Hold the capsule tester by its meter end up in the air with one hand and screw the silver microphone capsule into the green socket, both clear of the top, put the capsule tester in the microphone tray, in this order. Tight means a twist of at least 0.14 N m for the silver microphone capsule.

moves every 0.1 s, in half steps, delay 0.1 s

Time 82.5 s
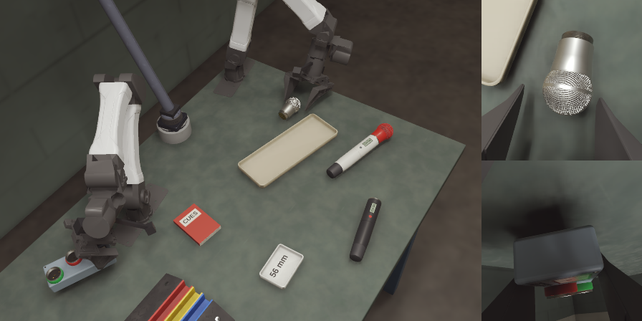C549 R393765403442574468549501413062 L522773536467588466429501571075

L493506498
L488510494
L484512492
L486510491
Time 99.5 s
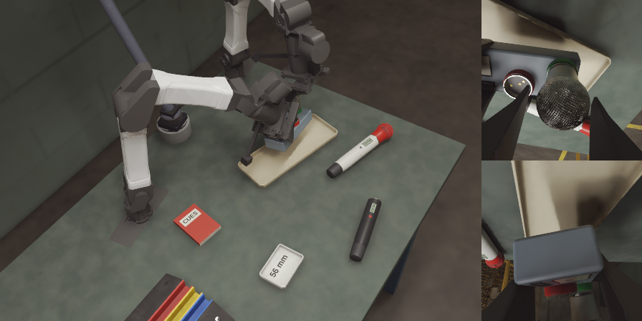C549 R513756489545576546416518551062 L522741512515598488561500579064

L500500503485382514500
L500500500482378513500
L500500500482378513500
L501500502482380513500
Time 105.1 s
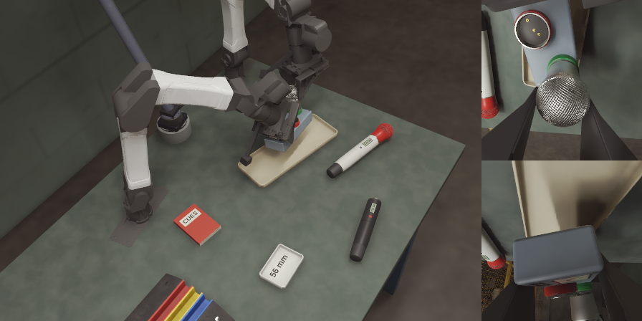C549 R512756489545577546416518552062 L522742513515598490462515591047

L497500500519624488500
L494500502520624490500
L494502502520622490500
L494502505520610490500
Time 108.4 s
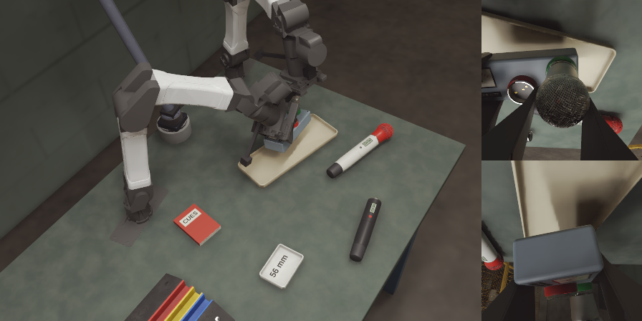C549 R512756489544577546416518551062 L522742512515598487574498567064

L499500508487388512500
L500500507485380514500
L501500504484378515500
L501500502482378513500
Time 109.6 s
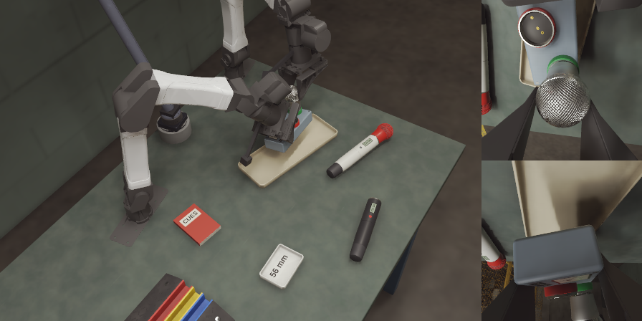C549 R512756489545577546416518552062 L521743513514598490453516587047

L498500501520624487500
L497502502522624489500
L495502506520622490500
L493502508520610490500
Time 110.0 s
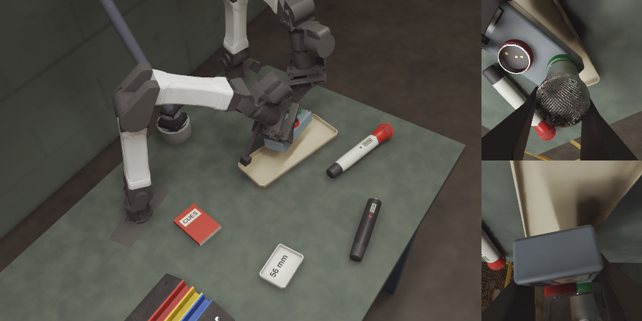C549 R512756489544577546416517552062 L522742512516598488529507596047

L494502509518588494517
L493504510510528500500
L494504512500464507500
L495502506490416510500
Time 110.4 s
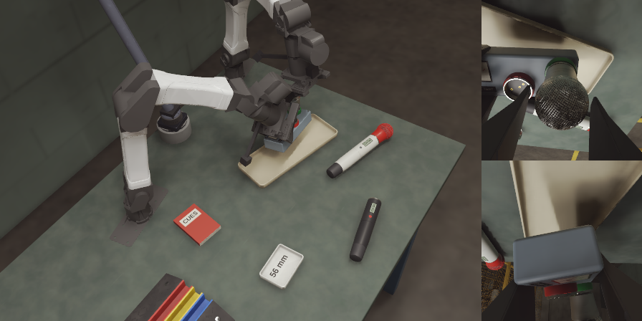C549 R512756489544577546416517551062 L522742512515598488574497568064

L498500504487390512500
L498500501485382514500
L500500500482378513500
L500500500482376513500
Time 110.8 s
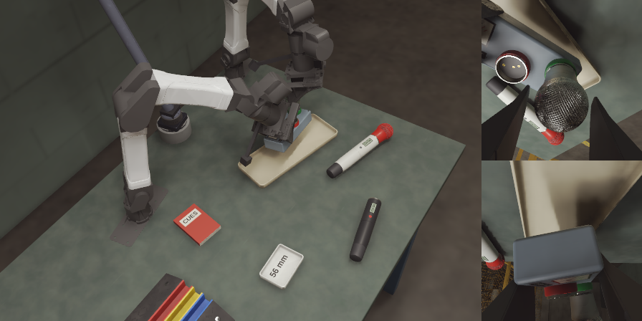C549 R512756489544577546416518551062 L521743513514598490520507598064

L500500500482380513500
L500500500484390512500
L500500500486414508480
L500500500494472502500
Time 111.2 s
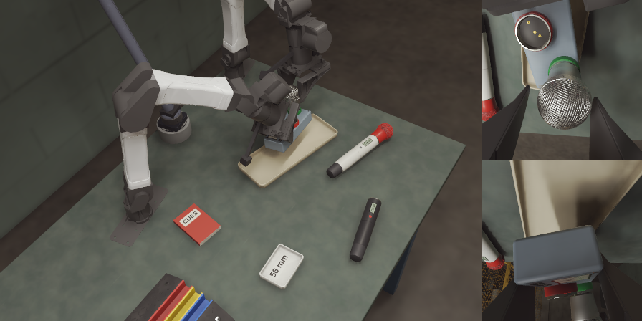C549 R512756489544577546416518551062 L521743513514598490446516583064

L500500500505536496500
L502498499511584492500
L502498499514610489500
L500498500518620487495
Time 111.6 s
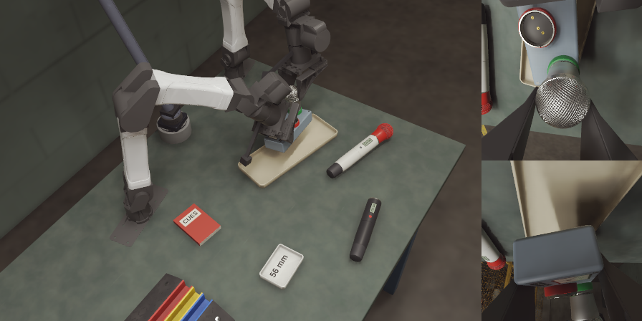C549 R512756489545577546416517552062 L521743513515598490453516587047

L498500501519622488500
L497502502522622489500
L495502504522620489500
L492502506520610490500
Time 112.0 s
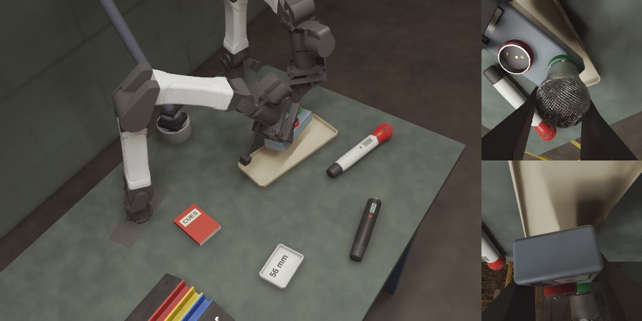C549 R512756489544577546417517552062 L522742512516598488529507595047

L493502508520592493500
L494504509515560496500
hold
hold
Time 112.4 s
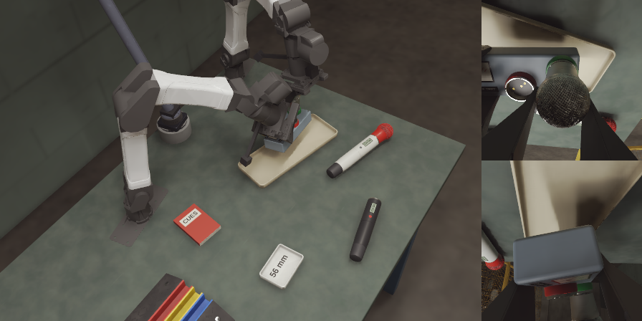C549 R512756489544577546416518551062 L522742511515598487578496562047

hold
L494504512502470506517
L494504512497436510500
L494502509491404512500
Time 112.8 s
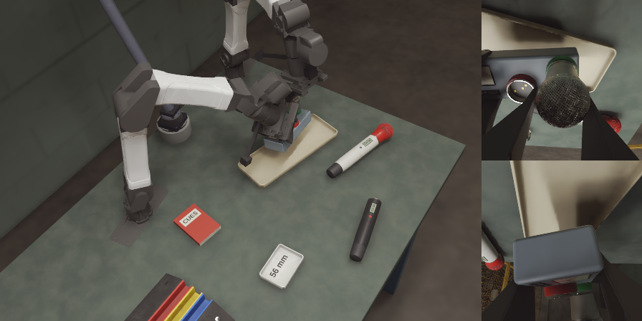C549 R512756489544577546416518551062 L522742512515598487577497564060

L498500507487388512500
L498500504485380514500
L501500502482378513500
L501500502482378513500
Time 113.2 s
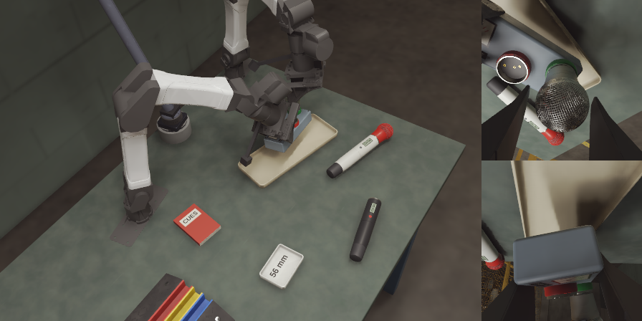C549 R512756489544577546416518551062 L521743512514598489520508598064

L500500500482382513500
L500500500484390512500
L502500499487412510480
L500500500495472504500
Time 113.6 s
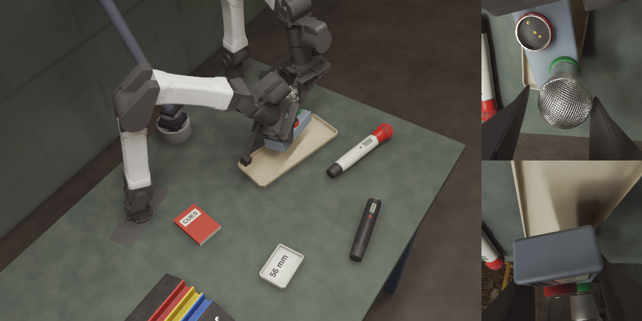C549 R512756489544577546416518551062 L521743513514598490440517578064

L500500500505536496500
L500498497510586490500
L502498499516610488500
L500498500518620487495
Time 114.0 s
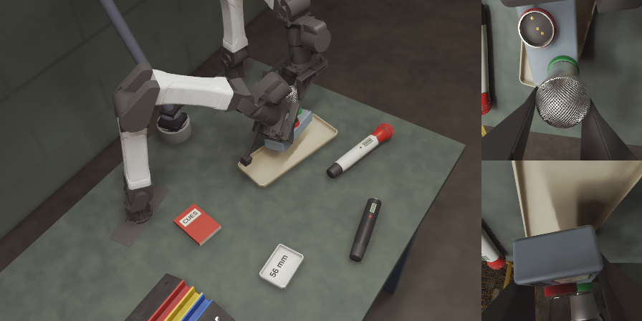C549 R512756489545577546416518552062 L521743513515598489461516591047

L498500501519624488500
L497500502520624490500
L495502504520622490500
L492502506520610490500
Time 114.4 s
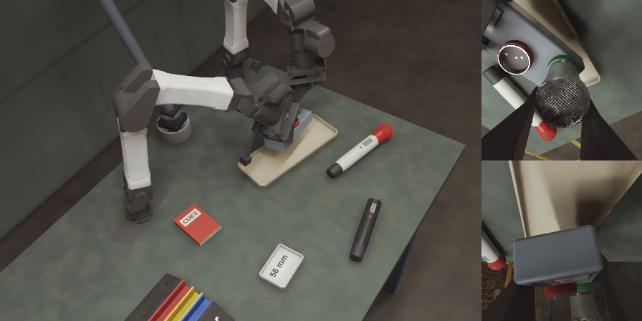C549 R512756489545577546417517552062 L522742512516598488530507595047

L490504507518588494517
L492504509510528500500
R529474515 L494502509500464507500
L496502505490414510500
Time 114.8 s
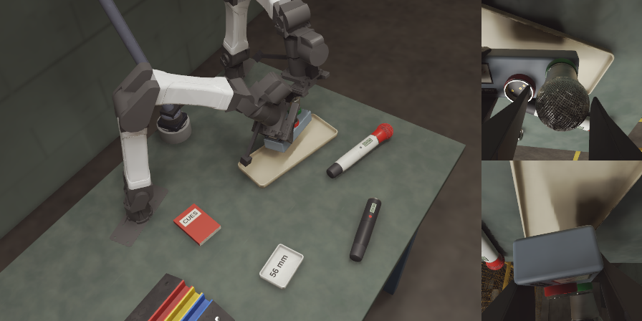C549 R512756489544577546416518551062 L522743512515598488572498569064

L498500504487390512500
L500500503482380513500
L500500500482378513500
L498500501482376513500
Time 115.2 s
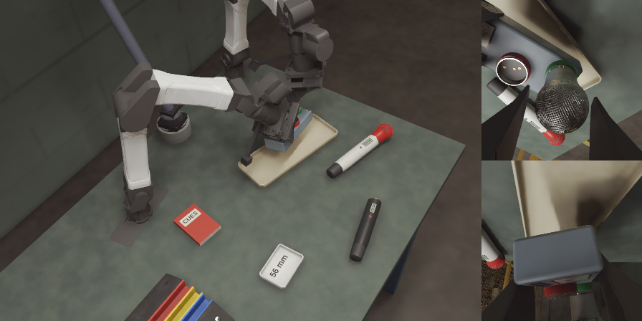C549 R512756489545577546416518552062 L521743512514598489521508597064

L500500500482378513500
L500500500484390512500
L502500499487412510479
L500500500495472504500
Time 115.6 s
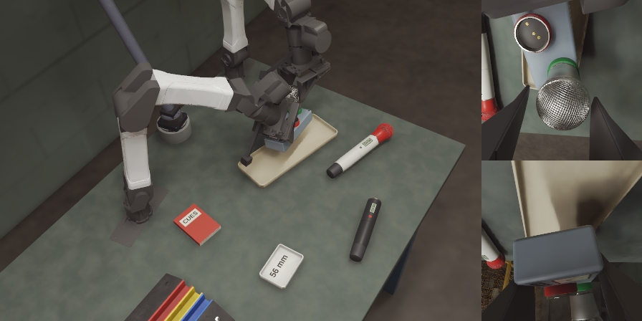C549 R512756489545577546416518552062 L521743513514598490446516583064

L500500500505536496500
L500500497510586490500
L500500497514610489500
L500500500518620487495
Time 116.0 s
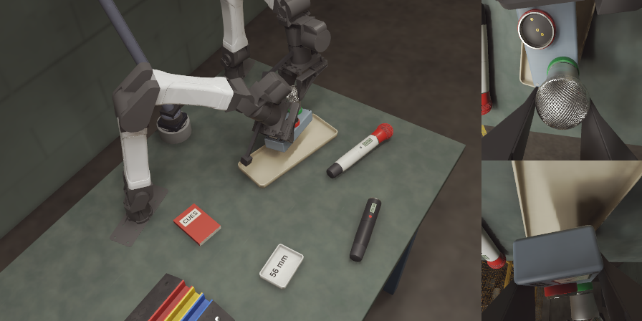C549 R513756489545576546416518552062 L521743513514598490453516587047

L498500501519624488500
L497502502520624490500
L495502504522620489500
L494502505520610490500
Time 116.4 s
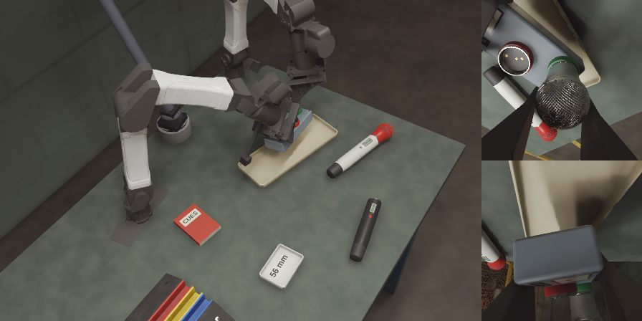C549 R512756489545577546417517553062 L522742512515598488530507595047

L493502508518594491500
L492502509513558498500
L493502510510526500500
hold
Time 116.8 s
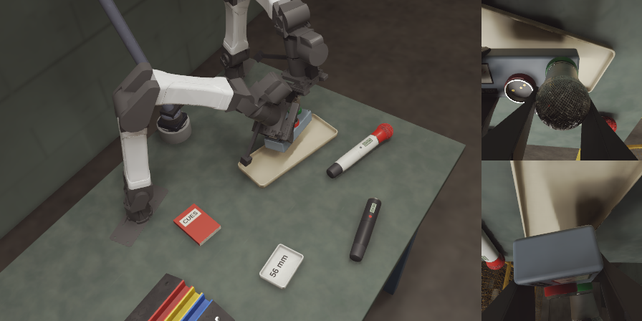C549 R512756489544577546416518551062 L522742511516598487579496562047

hold
L494502509500470507517
L494504509496436511500
L493504508490404513500
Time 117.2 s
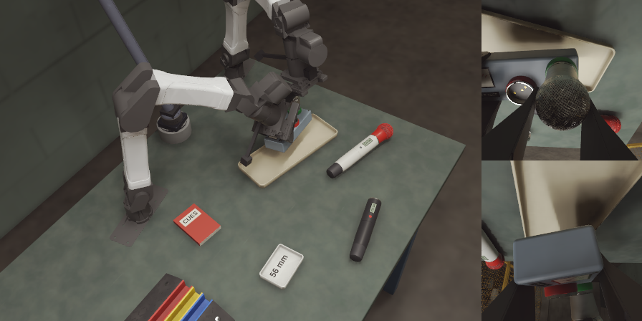C549 R512756489544577546416518551062 L522742512515598488573497568062

L495502506485388514500
L498500504484380515500
L498500501482378513500
L500500500482376513500
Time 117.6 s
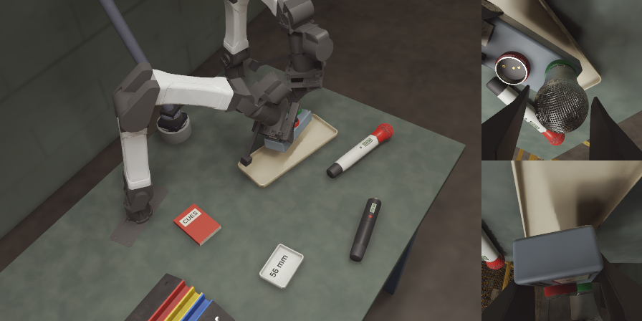C549 R512756489544577546416518551062 L521743513514598489521508598064

L500500500482380513500
L502500499484392512500
L500500500487412510479
L500500500495472504500
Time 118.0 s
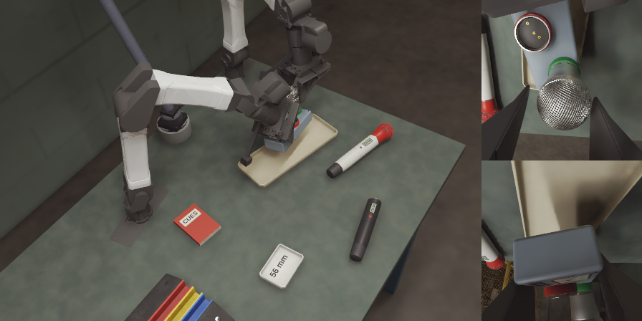C549 R512756489544577546416518551062 L521743513514598490446516583064

L500500500504534495500
L502498499510584490500
L502498499514608489500
L500500500518620487495
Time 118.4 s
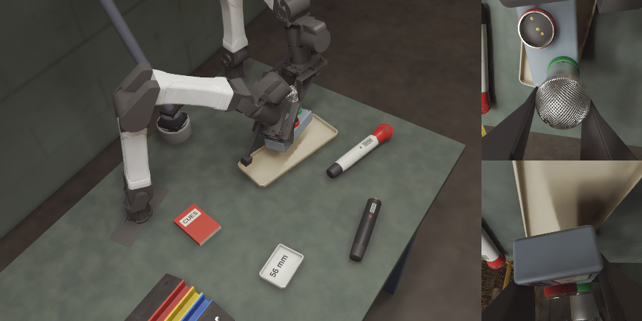C549 R513756489545577546416518552062 L521743513515598490453516587047

L498500501519622488500
L495502504520622490500
L494502505520620490500
L492502506520608490500
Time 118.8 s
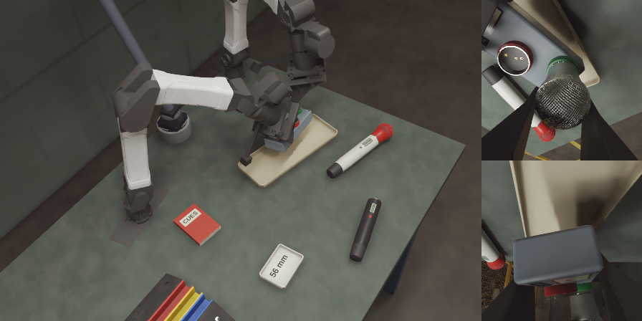C549 R512756489545577546416517552062 L522743512516598488529507596047

L493502508517586492517
L493502508510528500500
L494502509500464507500
L495500504490416510500
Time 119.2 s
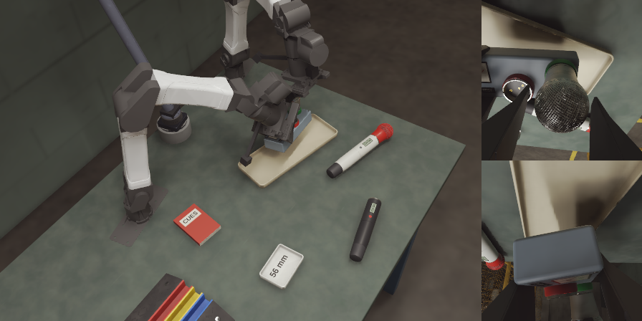C549 R512756489544577546416517552062 L522743512515598489571497571064

L498500501484392512500
L500500500482382513500
L500500500482380513500
L500500500482378513500
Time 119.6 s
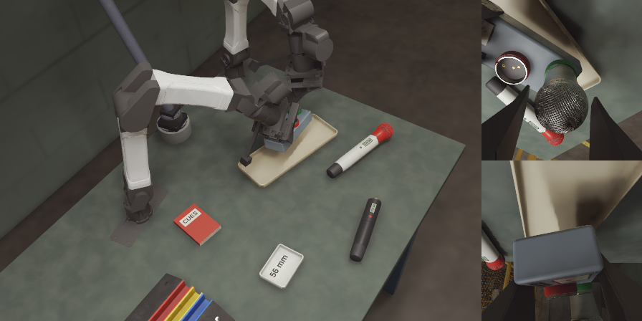C549 R512756489544577546416517552062 L521743512515598489520508598064

L500500500482378513500
L500500500484390512500
L500500500487412510479
L502500499494472502500
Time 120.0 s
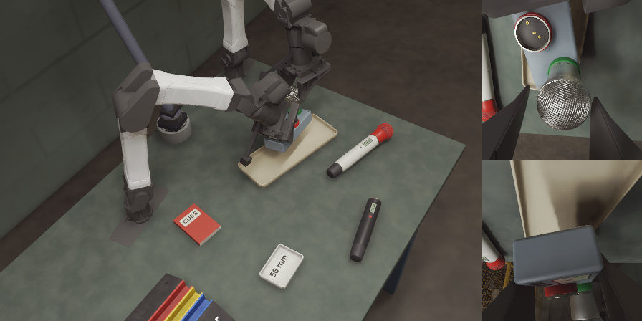C549 R512756489544577546416517552062 L521743513514598490446516583064

L502500499504536495500
L502498499510584490500
L502500499514608489500
L500500500517618490495
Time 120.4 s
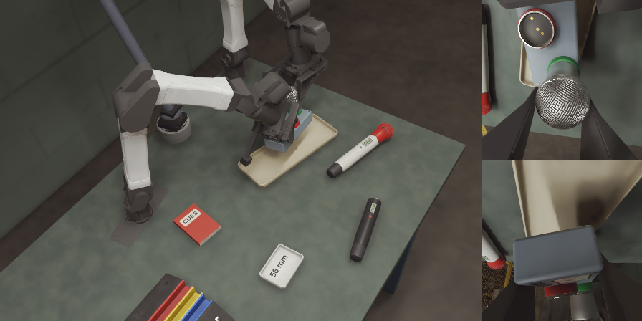C549 R512756489545577546416518552062 L522743512515598489461516591047

L498502501519622488500
L495502504520622487500
L494502505522622489500
L493502508521610492500
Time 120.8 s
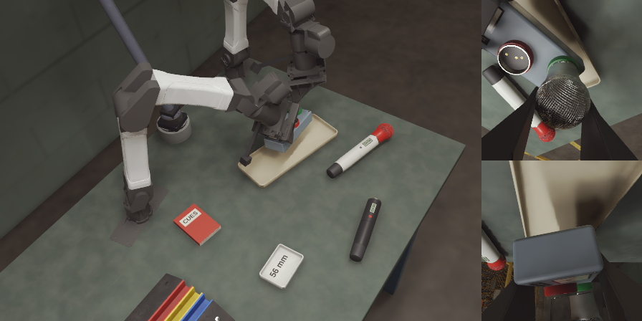C549 R512756489544577546416517552062 L522743512516598488528507596047

L493502508520592493500
L492502509515558496500
L493502510510528500500
hold
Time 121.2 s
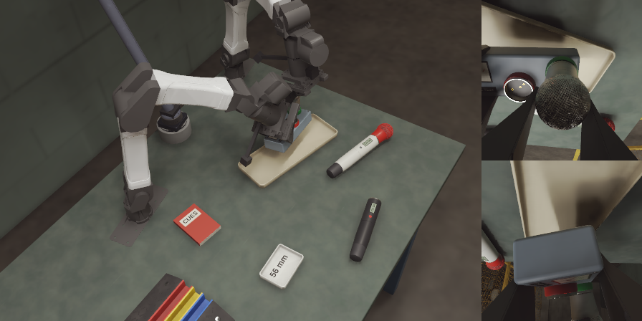C549 R512756489544577546416518551062 L522743511516598487577496563047

hold
L493502510502470506517
L493504510496436511500
L492504509490404513500
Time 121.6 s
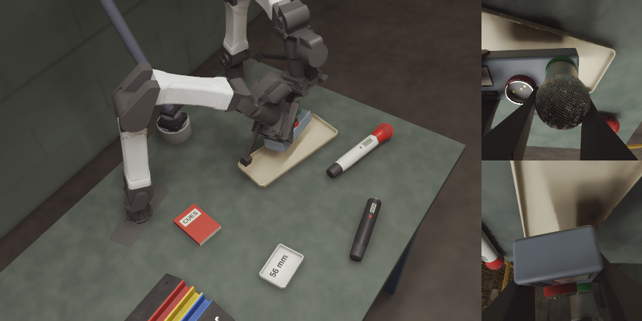C549 R512756489544577546416518551062 L522743511516598487576496565047

L495500506485390514500
L497498502484380515500
L500500500482378513500
L500500500482380513500
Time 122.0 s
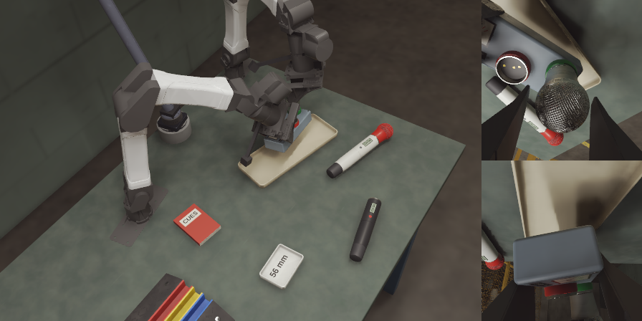C549 R512756489544577546416518551062 L521743512515598489519508598064

L500500500482382513500
L501500502484392512500
L501500502487414510480
L500500500495472504500
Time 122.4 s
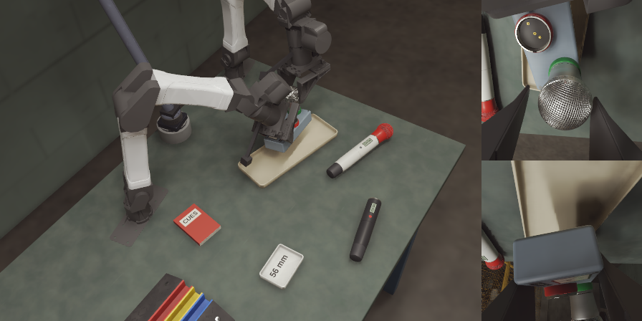C549 R512756489544577546416518551062 L521743513514598490440517578063

L500500500505536496500
L502498496510586490500
L502498499514610489500
L500500500518622487495
